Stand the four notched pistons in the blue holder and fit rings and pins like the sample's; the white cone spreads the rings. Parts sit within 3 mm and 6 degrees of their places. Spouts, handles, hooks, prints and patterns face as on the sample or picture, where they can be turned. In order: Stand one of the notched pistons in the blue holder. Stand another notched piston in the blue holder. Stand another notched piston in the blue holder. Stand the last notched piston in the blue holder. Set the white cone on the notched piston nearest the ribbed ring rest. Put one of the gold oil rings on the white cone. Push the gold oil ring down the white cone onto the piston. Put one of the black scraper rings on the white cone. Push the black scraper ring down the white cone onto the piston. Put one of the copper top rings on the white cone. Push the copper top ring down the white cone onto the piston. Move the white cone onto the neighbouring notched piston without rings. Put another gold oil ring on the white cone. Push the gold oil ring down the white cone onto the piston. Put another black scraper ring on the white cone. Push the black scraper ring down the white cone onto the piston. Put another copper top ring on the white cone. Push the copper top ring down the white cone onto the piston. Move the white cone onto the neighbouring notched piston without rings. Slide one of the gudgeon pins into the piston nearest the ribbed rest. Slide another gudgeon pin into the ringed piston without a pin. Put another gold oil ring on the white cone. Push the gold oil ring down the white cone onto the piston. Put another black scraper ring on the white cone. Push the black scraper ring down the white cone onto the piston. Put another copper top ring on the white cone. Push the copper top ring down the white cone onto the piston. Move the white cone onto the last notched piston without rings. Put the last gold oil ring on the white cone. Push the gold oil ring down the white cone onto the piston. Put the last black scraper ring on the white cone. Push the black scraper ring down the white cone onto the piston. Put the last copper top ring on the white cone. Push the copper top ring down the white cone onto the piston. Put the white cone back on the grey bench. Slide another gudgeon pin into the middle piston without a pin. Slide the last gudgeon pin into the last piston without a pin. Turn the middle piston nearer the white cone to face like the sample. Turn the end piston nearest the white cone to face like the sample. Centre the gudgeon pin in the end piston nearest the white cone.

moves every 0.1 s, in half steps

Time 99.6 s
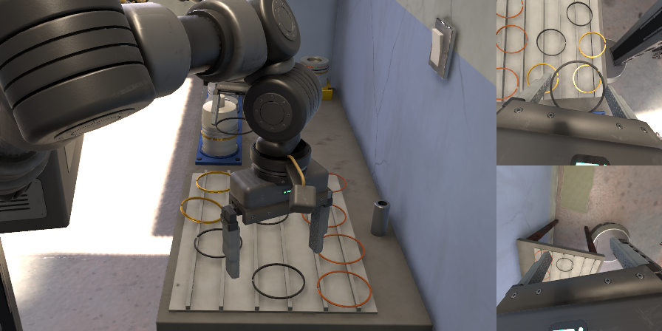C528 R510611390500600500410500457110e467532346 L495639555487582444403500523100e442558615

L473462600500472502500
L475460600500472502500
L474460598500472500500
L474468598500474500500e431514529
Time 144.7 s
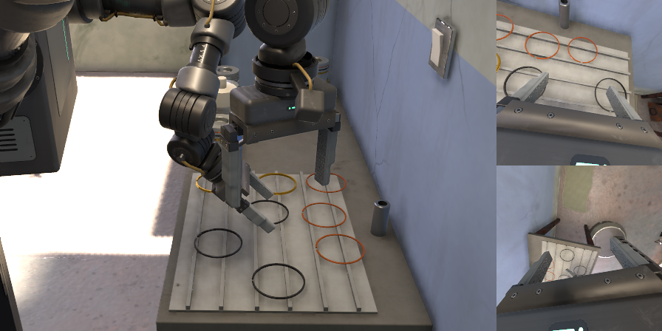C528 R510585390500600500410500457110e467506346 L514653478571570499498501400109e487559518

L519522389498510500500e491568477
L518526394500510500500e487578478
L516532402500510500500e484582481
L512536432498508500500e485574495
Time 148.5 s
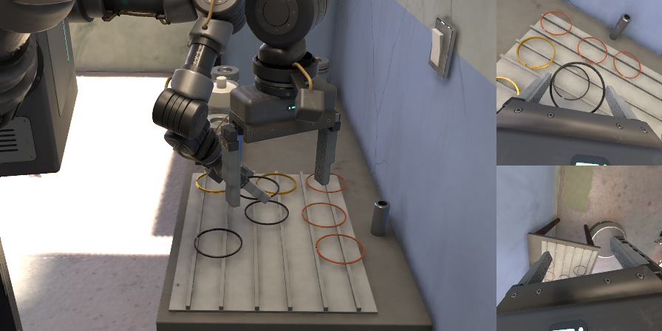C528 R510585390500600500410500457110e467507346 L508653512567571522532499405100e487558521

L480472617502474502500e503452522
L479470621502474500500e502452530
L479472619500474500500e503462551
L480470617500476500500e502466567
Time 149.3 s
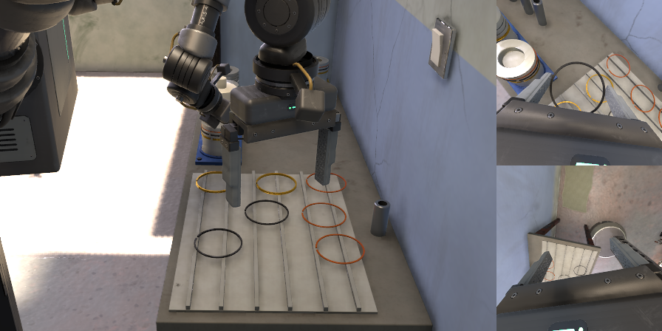C528 R510585390500600500410500457110e467506346 L499642558555571544562500422100e487544550

L478472615500476500500e470476623
L478472613500476500500e458476626
L479472611500476500500e447476622
L478472613500476500500e433474625
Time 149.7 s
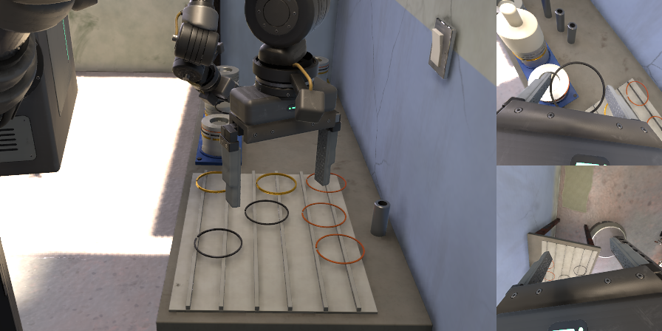C528 R510585390500600500410500457110e467506346 L494636582547571553575500434100e478538577

L478470613500476500500e422472621
L478470613502478500500e413476617
L480470613502478500500
L477472611500476500500
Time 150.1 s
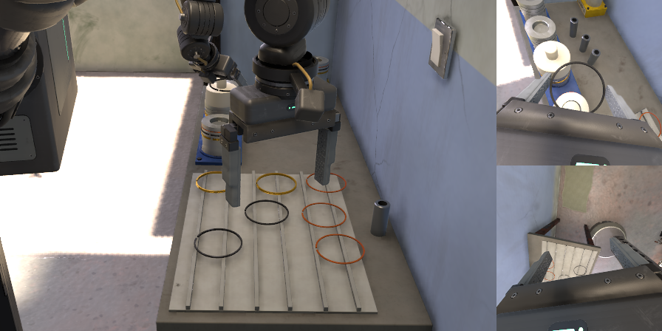C528 R510585390500600500410500457110e467506346 L489629609536571561586500449100e459533601

L477472611500476500500e395498591
L480486605500480500500e408516573
L482516594502482500500e430530556
L486540569502488500500e459548538
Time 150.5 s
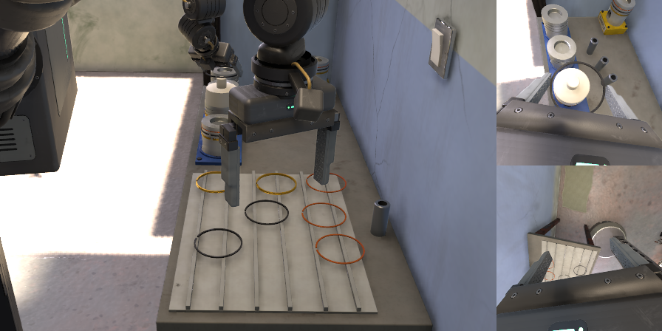C528 R510585390500600500410500457110e467506346 L485628628528571565592500461100e440536617

L493546534500492500500e482550522
L500534508
L502516500
L500502498
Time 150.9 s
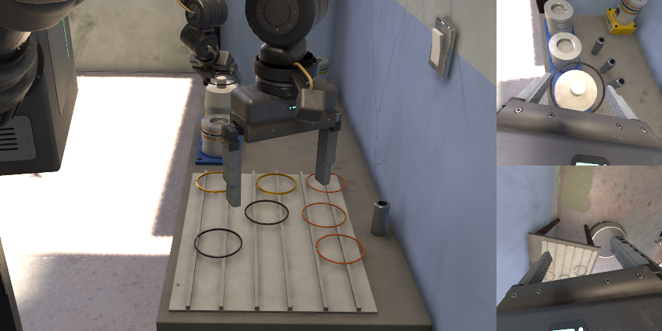C528 R510585390500600500410500457110e467506346 L484635633525571566593500464100e438543620

hold
hold
L500514500e497520505
L500526500e497534507
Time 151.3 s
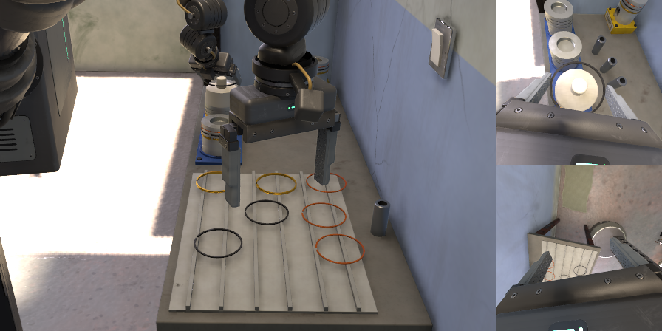C528 R510585390500600500410500457110e467506346 L484636633525571566593500464100e437544620

L500536502
L500538502
L500536500e504530501
L500528498502502500506e497536505
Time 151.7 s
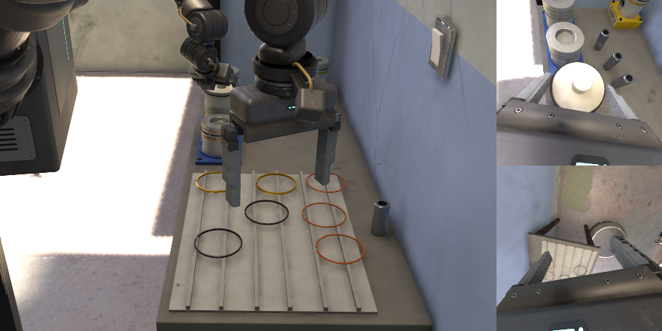C528 R510585390500600500410500457110e467506346 L484645633525571566593500464100e438551621

L498518500
L498506500500500500500
hold
L500498500498500500500
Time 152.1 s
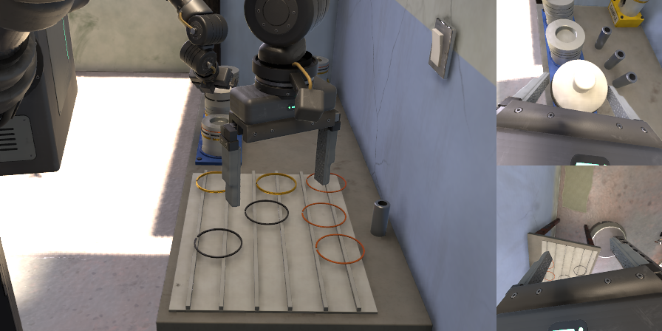C528 R510585390500600500410500457110e467506346 L484646633525571566593500464106e438554621

L502492502489500505500
L502486502481500508500e459488519
L500484502477500509500e454496522
L500486502481500506500e461498517
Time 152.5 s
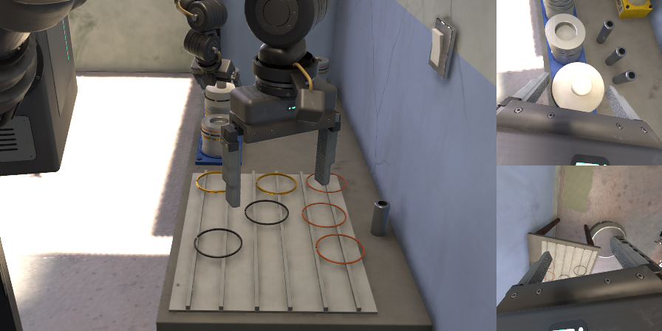C528 R510585390500600500410500457110e467506346 L484644634521580556593500464106e431553624

L500492502488500503500
hold
hold
L500498500500500500489
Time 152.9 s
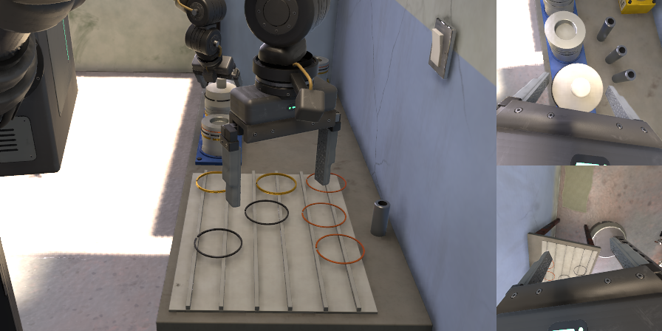C528 R510585390500600500410500457110e467506346 L484643634521582554593500464106e428552625

hold
hold
hold
L500504500
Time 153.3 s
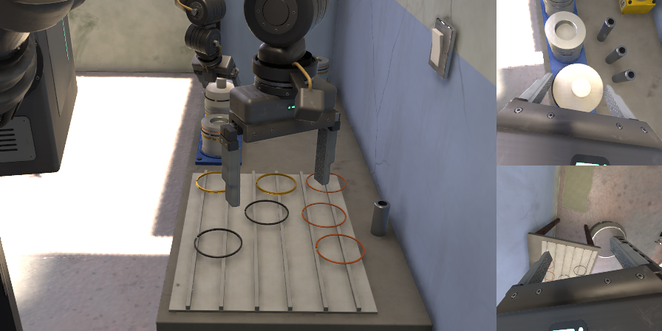C528 R510585390500600500410500457110e467506346 L484643634521582553593500464095e427552625

L500518500
L500532500500500502504
L500540500
L500544500e504534499
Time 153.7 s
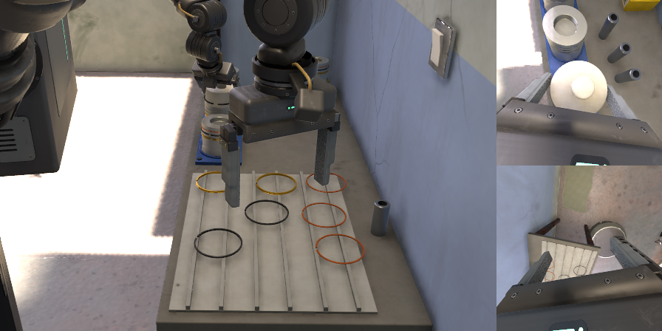C528 R510585390500600500410500456110e467506346 L484648634521581555593500464100e429555625

L498550498
L498558498
L498550500
L498538500
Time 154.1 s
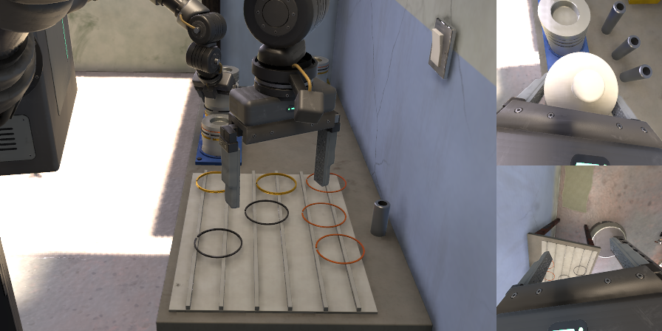C528 R510586390500600500410500457110e467506346 L484655634521581555593500464099e430560625

L498520500
hold
L501504504500500502500
hold
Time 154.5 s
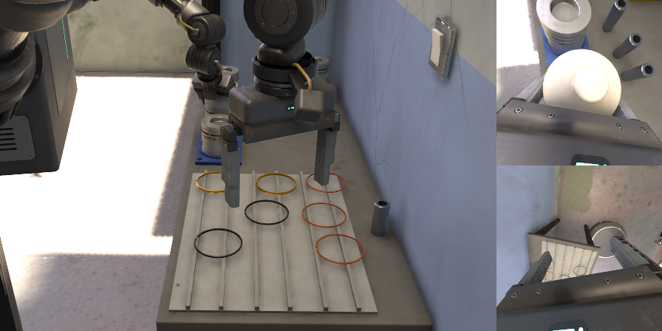C528 R510585390500600500410500457110e467506346 L484656634521581554593500464099e430561625

hold
L500500500
hold
L500500500500500500510
hold
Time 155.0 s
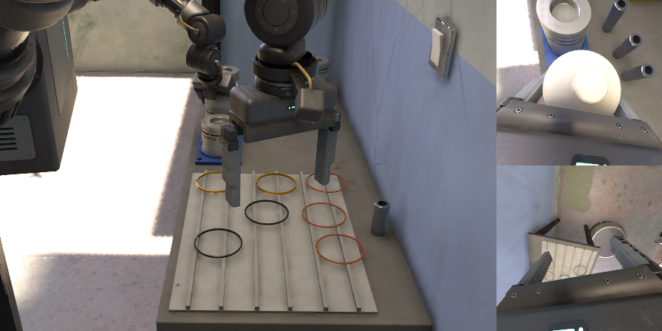C528 R510585390500600500410500457110e467506346 L484656634521581554593500464103e430561625

hold
hold
L500490498
L500472498
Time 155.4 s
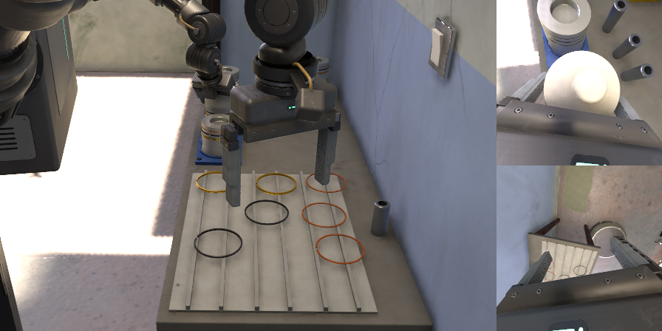C528 R510585390500600500410500457110e467506346 L484655634521581554593500464109e430561625

L500452500
L500436500
L500436500
L500450500
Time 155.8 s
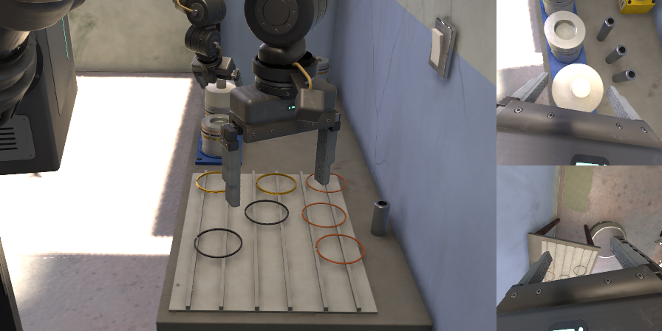C528 R510585390500600500410500457110e467506346 L484642634521581554593500464109e427555626

L500470502
L500488502
hold
hold
hold
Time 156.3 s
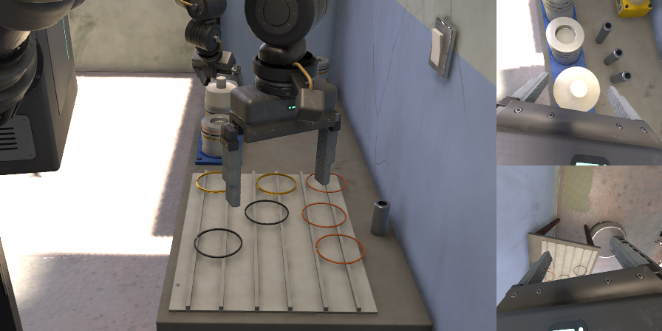C528 R510585390500600500410500457110e467506346 L484640634521581554593500464109e426554626

hold
R500490500e500490500 L500490500e504484499
R500474500e500474500 L500474500e504468499
R500462500e500462500 L500460500e502460500
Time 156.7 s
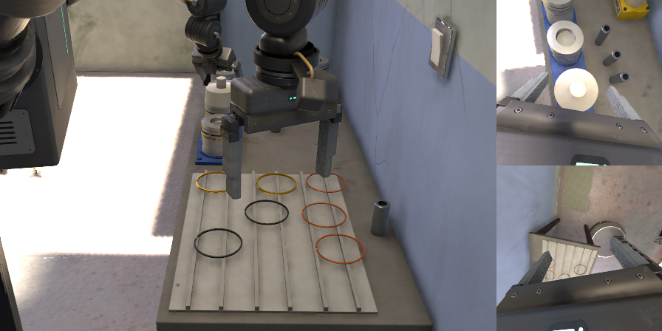C528 R510582390500600500410500457110e467504346 L484636634521581554593500464109e426550626

R498462500e502460500 L500460498e502460500
R498470500e502470500 L498470498e502470500
Re500486500
hold
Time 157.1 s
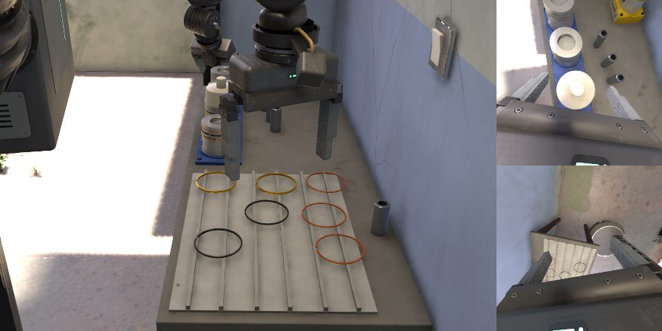C528 R510577390500600500410500457110e467497346 L484631634521581554593500464109e426544626

hold
hold
L500498500
L502494498
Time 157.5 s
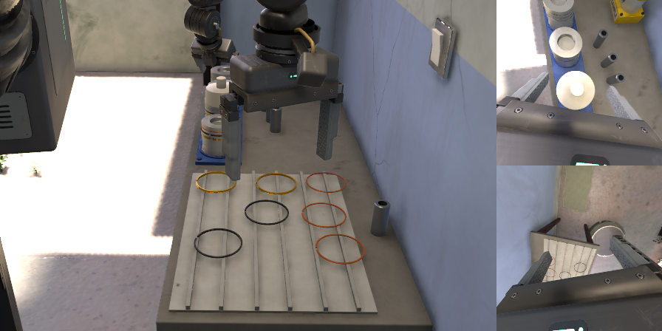C528 R510577390500600500410500457110e467497346 L484631634521581554593500464109e426544626

L505480493500502500500
L510468479500506500500
L522480450500516500500
R500500498 L536500421500528500500
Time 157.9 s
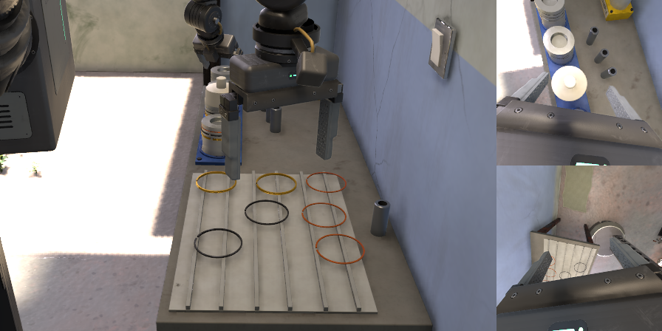C528 R510577390500600500410500457110e467497346 L488627626526581552590500456109e428542625

L545514404500534502500
L549520397500534502500e567506467
L549524395500536500500e568506465
L547524396500536500500e561508462
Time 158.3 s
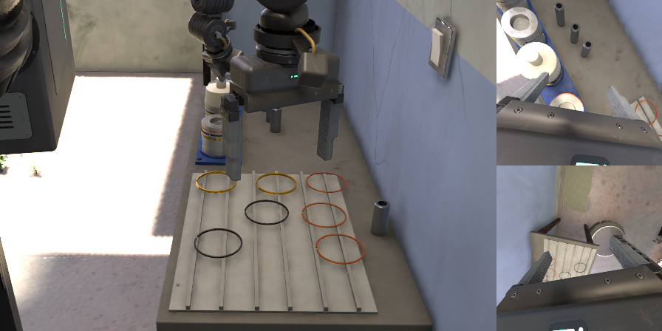C528 R510577390500600500410500457110e467497346 L498631605538581544575501434109e441544619

L545522396498536500500e559510462
L544522394498536500500
L546520394498536500500
L546522394500536500500
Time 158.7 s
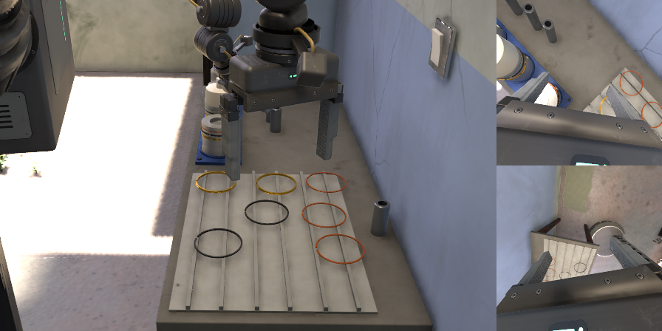C528 R510577390500600500410500457110e467497346 L508636583547582533556501417109e454547610

L545522396500536498500
L545522396498536498500e540520460
L545520396498536500500e540518457
L543520396500536500500e540522457
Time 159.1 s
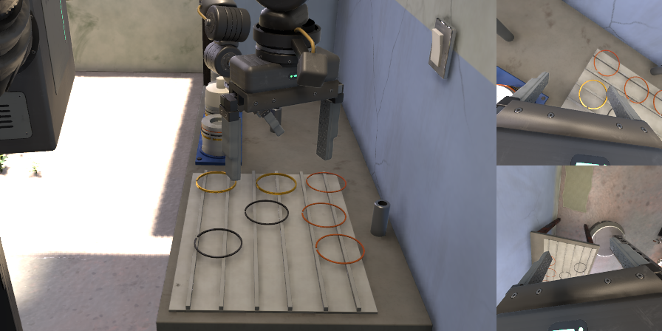C528 R510577390500600500410500457110e467497346 L518640560554582519532501405109e464551601

L543520396500536500500e536520451
L544522394500536500500
L544520394498536498500
L542522395498536500500
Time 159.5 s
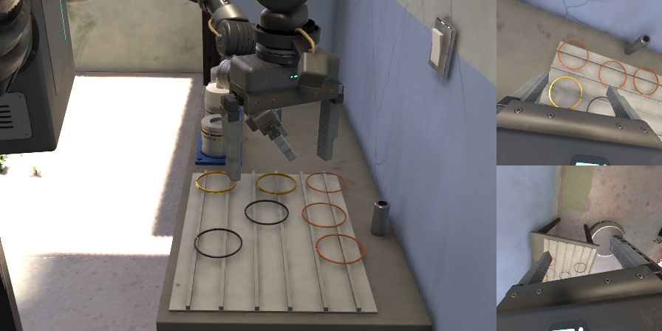C528 R510577390500600500410500457110e467497346 L528645538557582504506500400109e472556590

L543520396500536500500e531520446
L541522397500536500500e530518442
L541522397498536498500e528516439
L542520395498536498500
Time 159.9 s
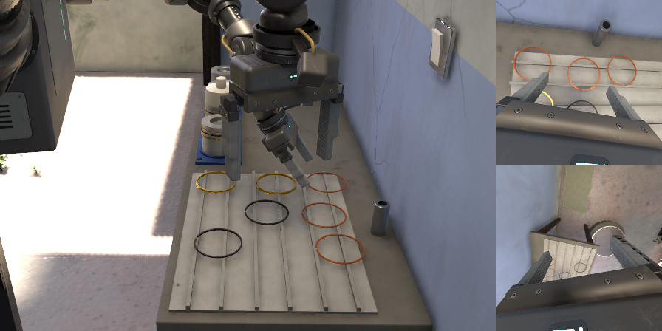C528 R510577390500600500410500457110e467497346 L537650516556582489480500402109e479560577

L541520397500536500500
L541522395500536500500
L541522397498536500500
L539524399498534500500
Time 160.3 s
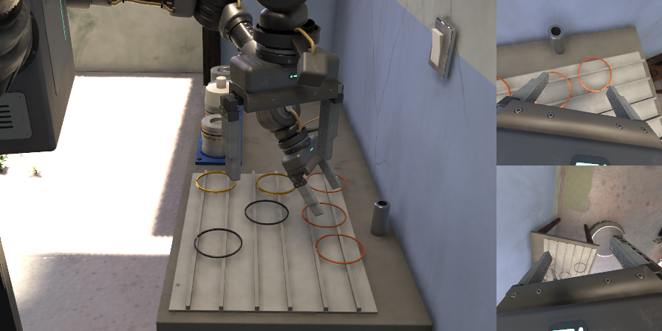C528 R510577390500600500410500457110e467497346 L545654496552582476457500409109e484565561

L536528410500530500500
L528534424500526500500
L518538453500516500500
L507534484500506500500
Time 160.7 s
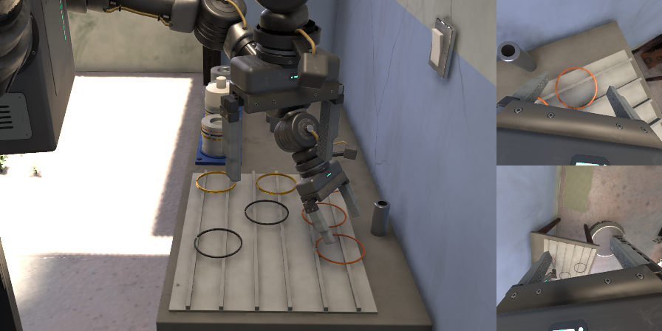C528 R510577390500600500410500457110e467497346 L552662479546582467441500419109e486571545

L502522502
hold
L500500502
hold
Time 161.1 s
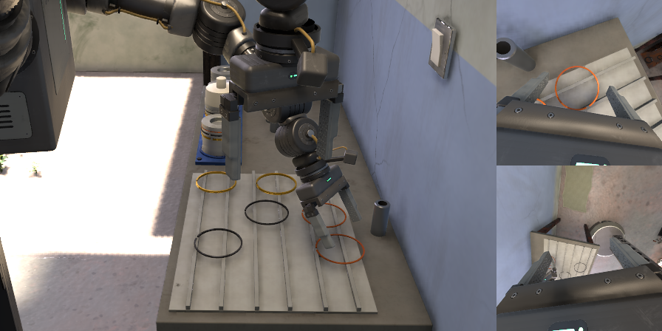C528 R510577390500600500410500457110e467497346 L552664480546582466441500419109e485573544

L500502500
L500512498
L498526498
L498534498
